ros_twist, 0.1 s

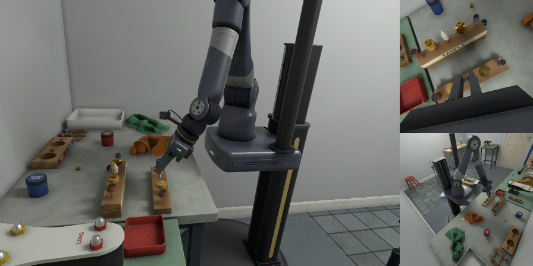R 378 201 880, 53 -12 -84, -22 -97 0, 16. Base. Camera 430 864 1242, -23 -91 -35, -97 22 8

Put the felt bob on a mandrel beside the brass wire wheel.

twist: {linear: {x: 0.000, y: 0.002, z: -0.026}, angular: {x: 0.00, y: 0.00, z: 0.00}}
gripper: {position: 0.010}
cmd_vel: {linear: {x: 0.000, y: 0.000}, angular: {z: 0.00}}
